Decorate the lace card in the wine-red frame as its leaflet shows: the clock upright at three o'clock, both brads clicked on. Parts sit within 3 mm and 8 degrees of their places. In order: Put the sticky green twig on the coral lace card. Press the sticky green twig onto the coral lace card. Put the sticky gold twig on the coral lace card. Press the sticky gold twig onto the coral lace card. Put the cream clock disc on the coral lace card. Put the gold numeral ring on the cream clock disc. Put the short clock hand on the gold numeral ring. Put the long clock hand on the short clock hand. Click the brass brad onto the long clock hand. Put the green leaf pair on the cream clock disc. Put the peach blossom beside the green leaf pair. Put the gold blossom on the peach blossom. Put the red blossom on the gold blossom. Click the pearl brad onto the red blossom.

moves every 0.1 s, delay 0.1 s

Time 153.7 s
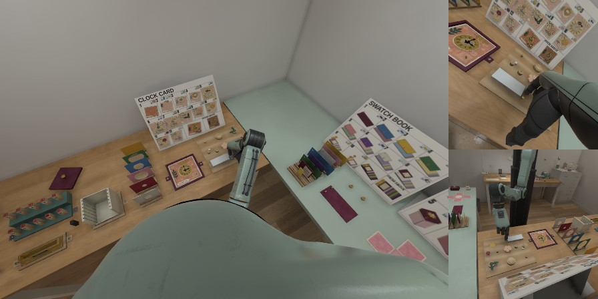C556 R516698365509598482454520587070t520495649i520616650m507552589r487549579e506661272

R500504500
R500502500
R500502500
R501501497
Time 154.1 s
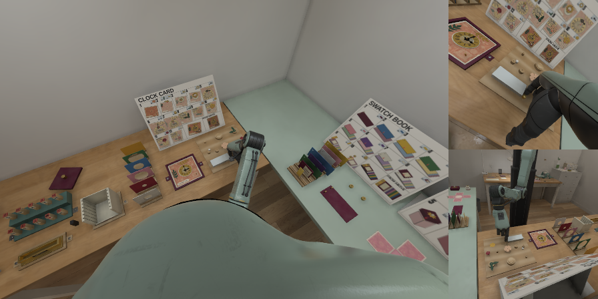C556 R516700365509598482454520587070t520495649i520616650m507552589r487549579e506662272

R503501494i500501500
R504501494
R503501494
R503501493i500498501
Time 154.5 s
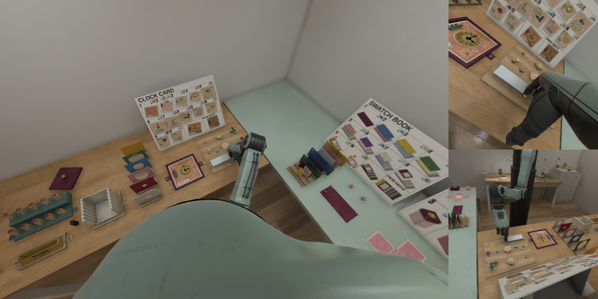C556 R517700363509598483454519587071t520495649i520618650m507552589r487549579e506662270

R503501493
Ri500497501
Ri500496501
R500500501
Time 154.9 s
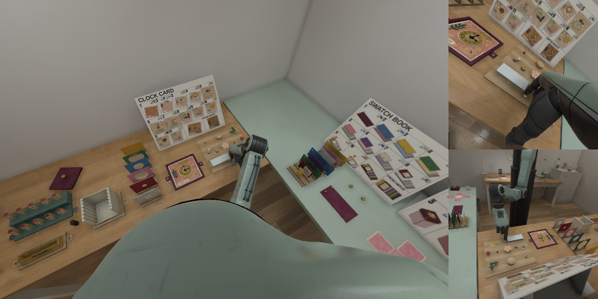C556 R518700361509598483454519587071t520495649i519618650m507552589r487549579e505663268

R499499503
R499496503i500497500
R499492502
R500488501i500501499
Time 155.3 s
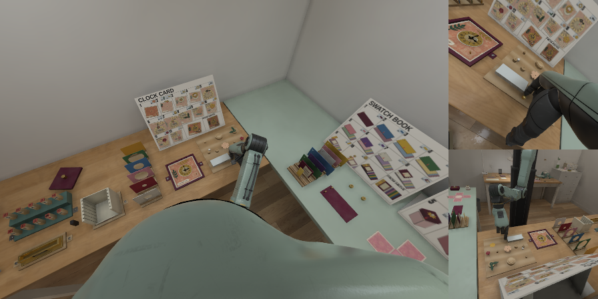C556 R518699361509598482454520587069t520495649i519615651m507552589r487549579e506662269

R500487500i500503500
R500491499
R500497500i500501500
hold
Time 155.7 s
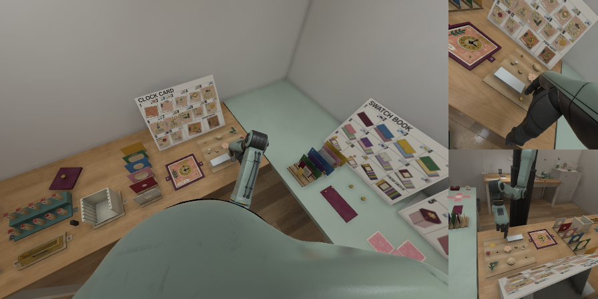C556 R518695361509598483454520587070t520495649i519617650m507552589r487549579e506662271

hold
R499500502502501501500
R498501506504503502500t499504500i500496500
R496503511506506503500t499507500i500492500
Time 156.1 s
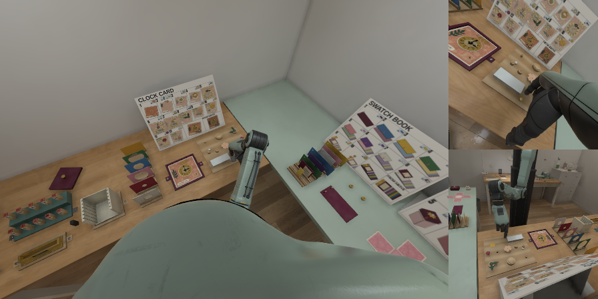C556 R517694362508598484454518587070t520495649i519617650m507552589r487549579e506662270

R494507514509509504500t500510500i500490500
R493515515510509504500t500510500i500490500
R493522514510508503500t500509499i500490495
R496519509506506502500t500508494i500490489
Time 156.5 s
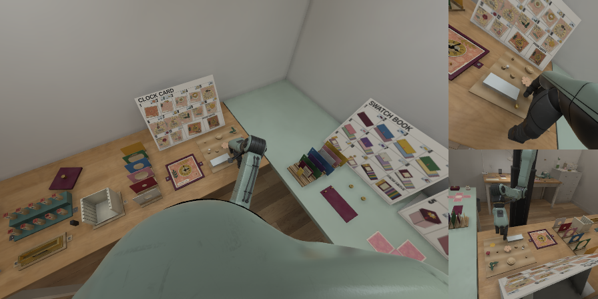C556 R515698368502600494464506593054t520506649i519605650m507552589r487549579e504663266

R499511503t501509487i502491484
R500505501502500500500t502509484i503491485
Rt501506487i502491491
Rt501507492i501491497
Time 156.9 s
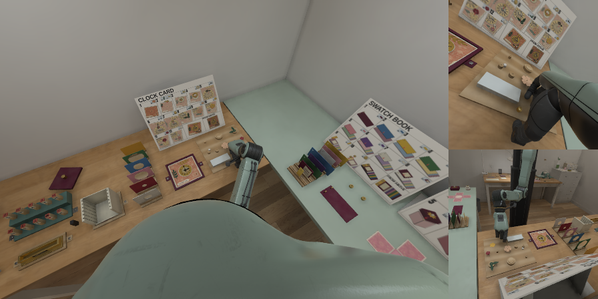C556 R514704371500600500469500595034t521519637i522591633m507552589r487549579e503664263

Rt501508496i501490500
Rt501510498i501495500
Ri501495500
Rt500506500
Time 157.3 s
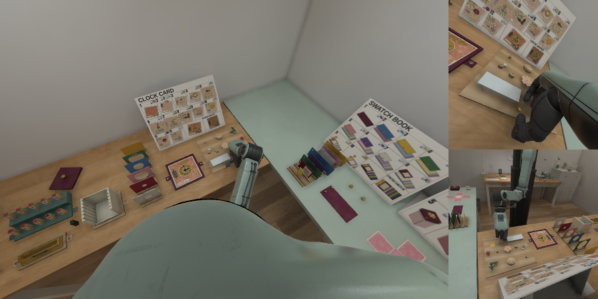C556 R514704371500600500469500595019t522528629i523580631m507552589r487549579e503664263

Rt500501500
Rt500501500
Rt500502500
Rt500500499i500498499
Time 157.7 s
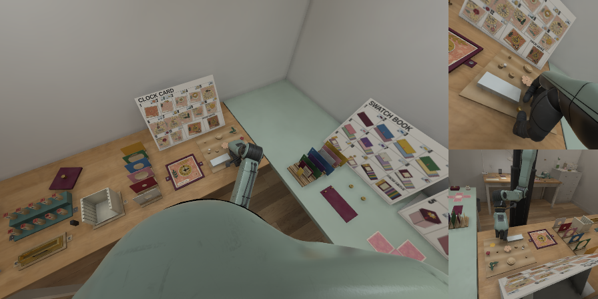C556 R514704371500600500469499595013t522533629i524577631m507552589r487549579e503664263

R500503500t500501500i499500500
R500505500i500499500
R500507499t500503499i500498499m500500499r500500499
R500507500t500501500i500501500m500500501r500499501
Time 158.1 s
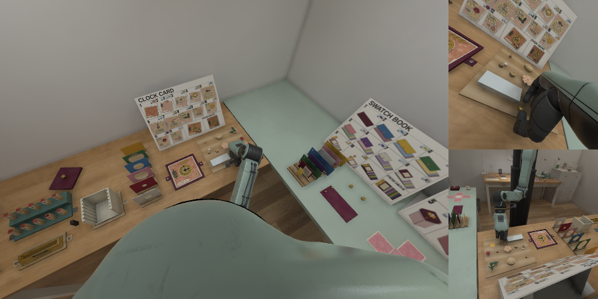C556 R514705371500600500469500595011t522535629i524577630m507552589r487549579e503664263

R500505500i500501500
R499503500r500500501
hold
hold
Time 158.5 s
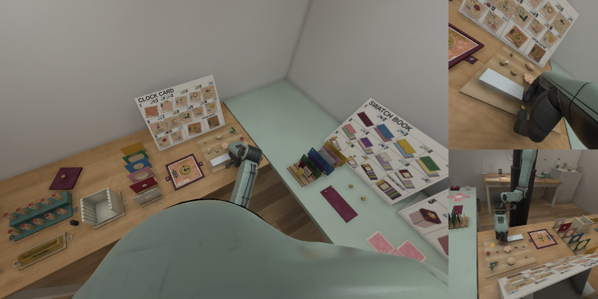C556 R514708371500600500469500595010t522535629i524577630m507552590r487548580e503664262

Rt500501500i500499500
Rt500505500i500496500
Ri500495500
Ri500495500
Ri501495500
Ri501495500
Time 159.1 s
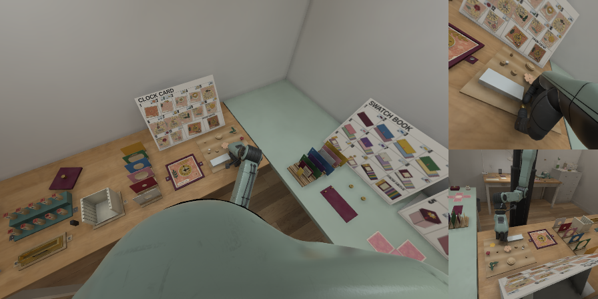C556 R514708371500600500469500595004t522540629i524573630m507552590r487549580e503664262

Rt500502500i501495500
Rt500503500i500498500
Rt500501499i500499499m500500499r500500499
Rt500503498i500497498m500500497r500500497
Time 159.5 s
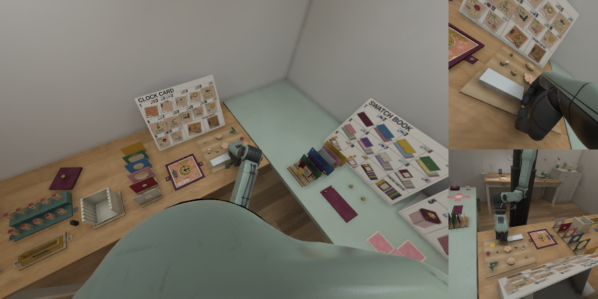C556 R514708371500600500469499595000t522541629i525569631m507552590r487549580e503664262

Rt501504497i501495497m501500496r500500496
Rm501500496
Rt501506498i501494498m500500496r500500497
R500498500m500500496r500500497
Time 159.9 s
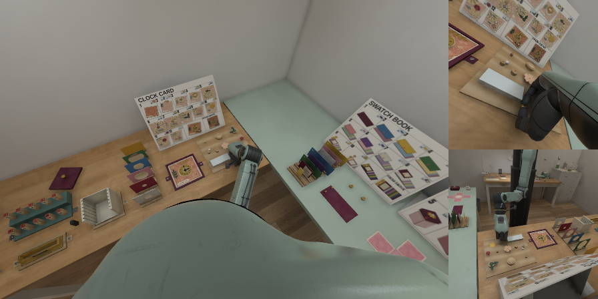C556 R514708371500600500469500595000t523542628i525568630m508552586r487549576e503664262

R500496500m500500496r500500497
R500493500m500500496r500501497
R500492500m500500496r500501497
R500491500
